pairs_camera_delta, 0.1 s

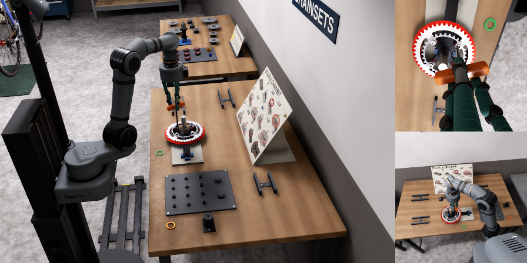R -101 -117 1702, 6 82 57, -51 51 -69, 27. Base. Camera 1070, -5 -82 -57

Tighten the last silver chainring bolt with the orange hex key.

position x=-1 y=+0 z=-1 rotation rx=-1.0 ry=-16.0 rz=-10.2 grip=-27
